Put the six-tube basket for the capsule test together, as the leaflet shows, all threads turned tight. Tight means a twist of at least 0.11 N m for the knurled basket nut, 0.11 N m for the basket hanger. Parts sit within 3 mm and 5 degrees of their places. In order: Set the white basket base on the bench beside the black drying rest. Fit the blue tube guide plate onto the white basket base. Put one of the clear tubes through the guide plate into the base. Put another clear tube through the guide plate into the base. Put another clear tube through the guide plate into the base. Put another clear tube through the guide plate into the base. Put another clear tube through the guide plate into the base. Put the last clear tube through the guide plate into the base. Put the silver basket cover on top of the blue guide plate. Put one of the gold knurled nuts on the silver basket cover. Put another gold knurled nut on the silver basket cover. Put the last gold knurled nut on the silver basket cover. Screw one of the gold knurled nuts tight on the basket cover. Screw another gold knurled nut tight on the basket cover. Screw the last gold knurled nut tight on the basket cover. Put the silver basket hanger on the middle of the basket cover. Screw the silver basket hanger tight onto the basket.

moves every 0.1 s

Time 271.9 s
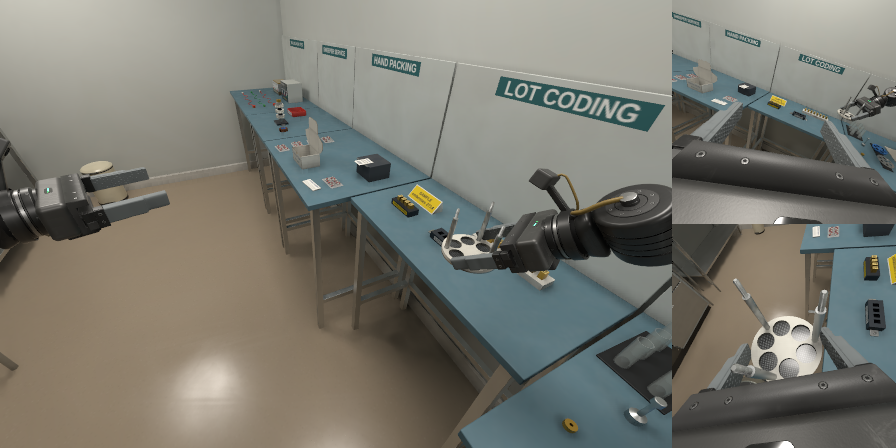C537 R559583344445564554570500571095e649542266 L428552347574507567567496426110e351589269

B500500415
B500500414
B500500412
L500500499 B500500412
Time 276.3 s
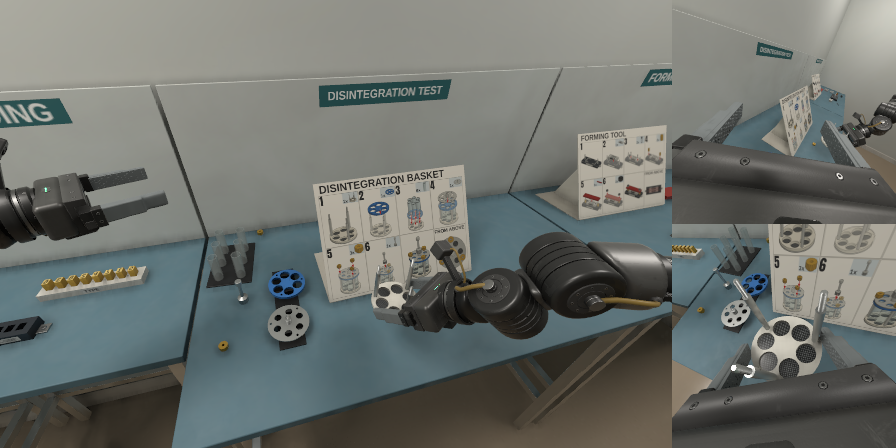C537 R526614339447564556573500569095e628556298 L428551347574507567567496426110e349588264

R462537493500502500500
R464539494
R468541494e471542513
R477543496501501501500e482547500
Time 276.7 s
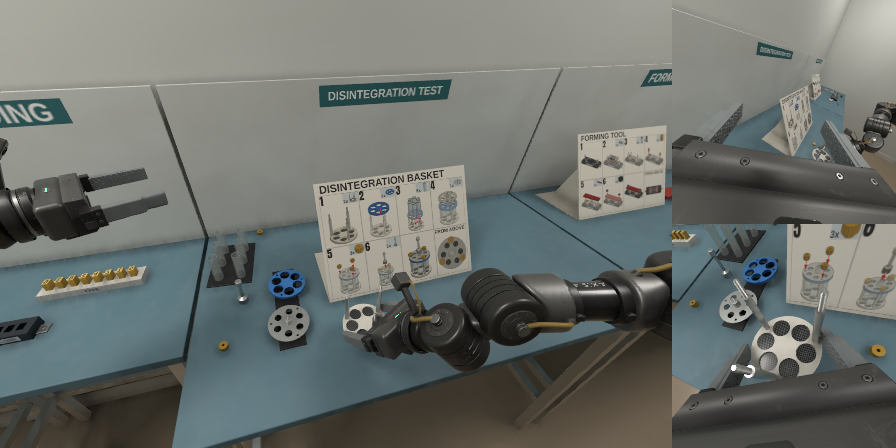C537 R513629337449564557574500567095e614571306 L428552347574507567567496426110e350588264

R488540497e493545491
R496533498e500537488
R500522499500500500500e503526489
R501511500e502514493
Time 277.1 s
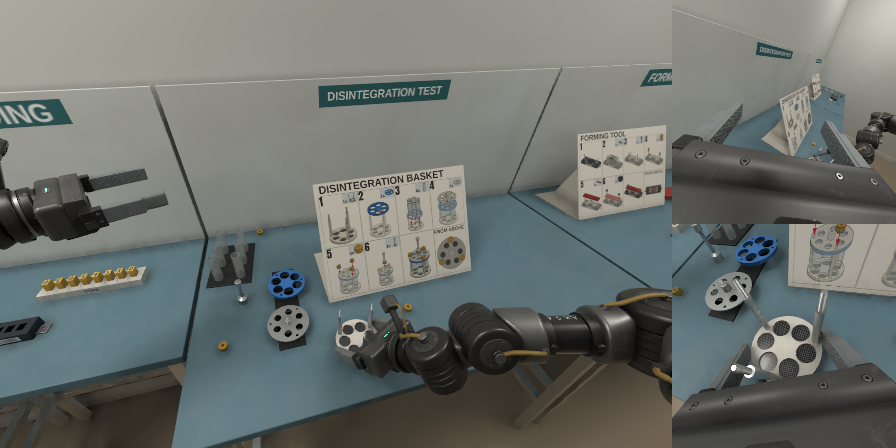C537 R510641336449564557574500567095e612586303 L428552347574507567567496426110e349589264

Re501505497
R500500500
hold
hold
R500500499
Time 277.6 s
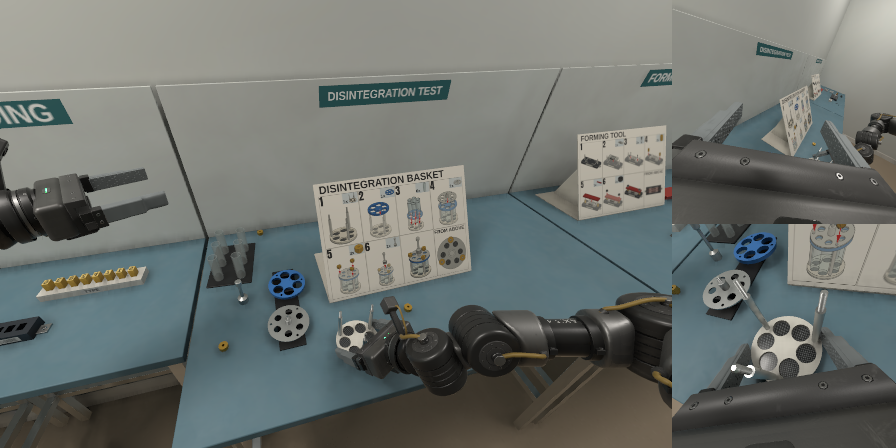C537 R511642336449564557575500567095e613587302 L428552347574507567567496426110e349589264

R500502499
R500503500
hold
hold
R500500499500500500515
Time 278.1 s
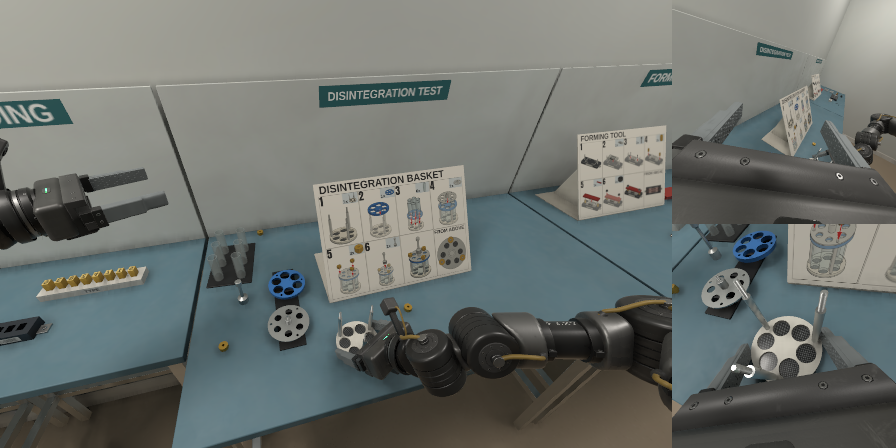C537 R511643337449564557575500567095e613588302 L428552347574507567567496426110e349589264

hold
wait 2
R500500500
hold
hold
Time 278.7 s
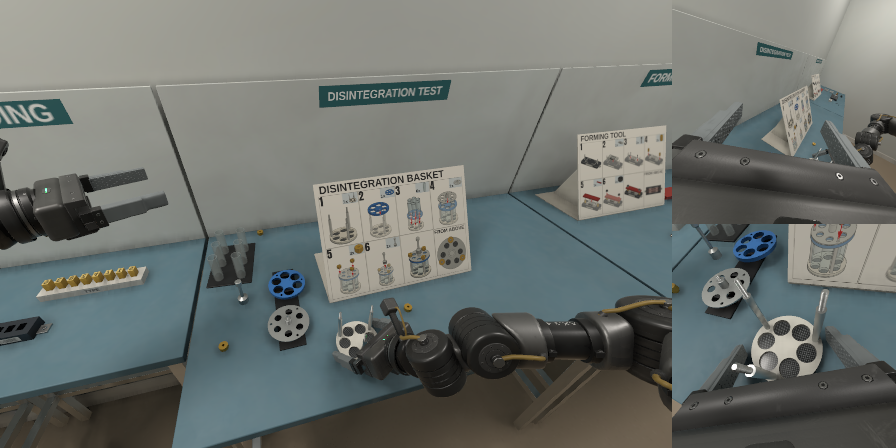C537 R511643336449564557574500567110e613588302 L428552347574507567567496426110e349589264

R500493500 L505507503498500502500
R500483500 L512515508496500505500
R501467500 L521528514492500510500
R503456501e495451518 L528538520489501514500e507480537
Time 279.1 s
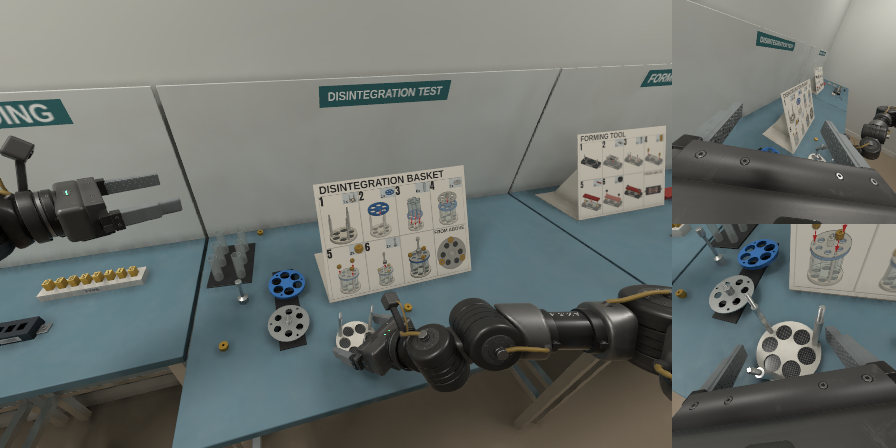C537 R511637336449564557574500567110e612583305 L432557350573515566567496426110e349585267

R509450501499499499500e499438515 L533545523487501516500e517488552
R517451500498497498500e508437506 L535547524486501516500e529496561
R531459499497495497500e526447490 L535547523486500517500e534496561
R543469499497493496500 L536546522486500517500e534488557
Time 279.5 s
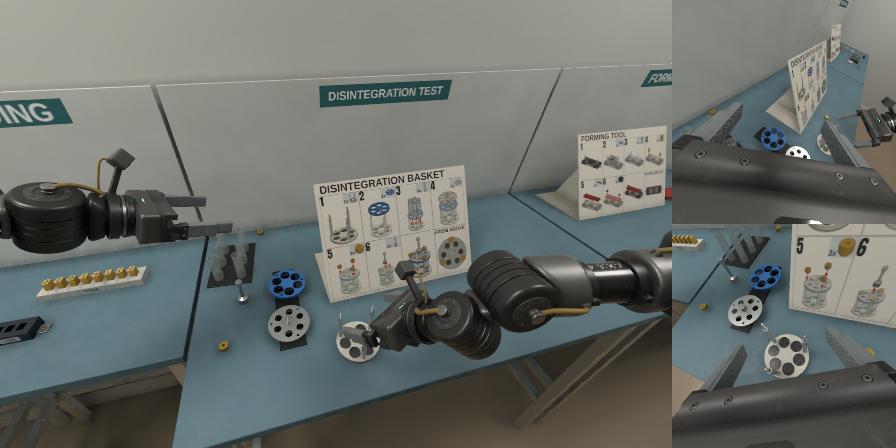C537 R515620336448565555573500569110e616560306 L444573358569538561567497426110e359582288

R552481498496492495500 L536546521486501518500e533478552
R555489498495491495500 L535546522486501517500e535475548
R557494498495491494500 L533548522486500517500e537473545
R556496499495491494500 L530550520487500516500e538475540
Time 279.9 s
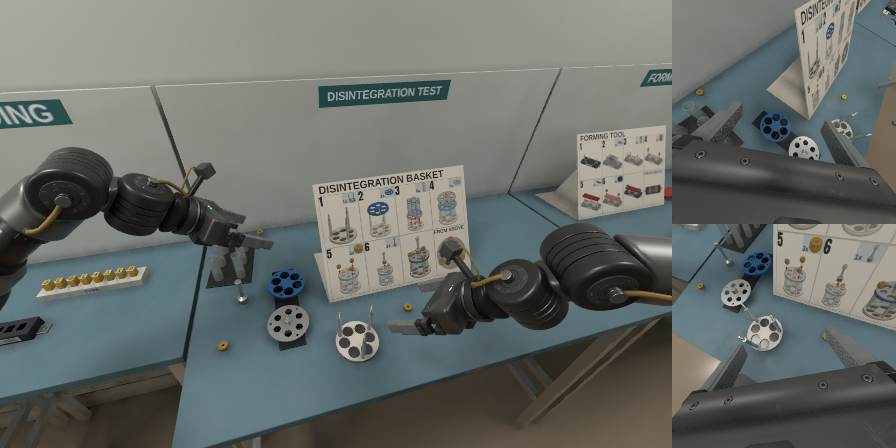C537 R534613336447571546565500576110e634553291 L457591367558563551567499425110e372573308

R554496499496492495500 L525553517489500514500e533481531
R550496499496492495500 L520555514491500511500e530496523
R539497498497494496500 L514557509494500507500
R526498499497496497500 L509556505496500504500
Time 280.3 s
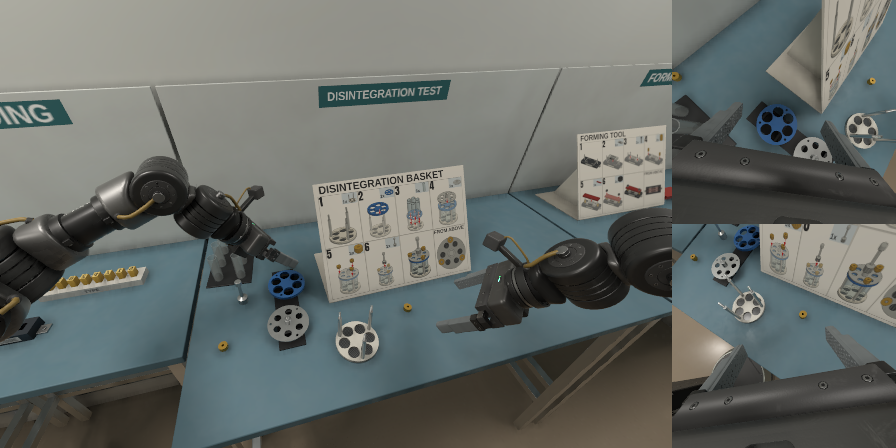C537 R556611335448578535555500583110e644550278 L467614374545580540567500425110e384571318

R513499499 L503546502498500502500
L500531501
L500516500
hold
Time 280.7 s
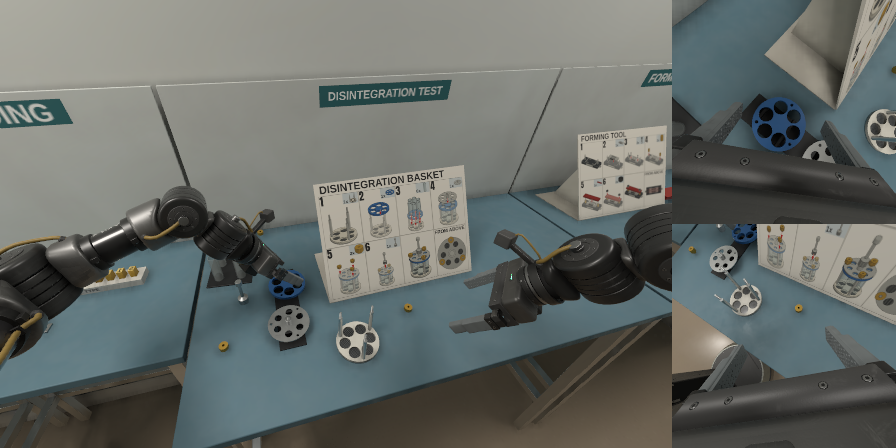C537 R560611335448579533554500584110e646550275 L468627375543582538567500425110e386578317

R500500500
hold
hold
L499506500
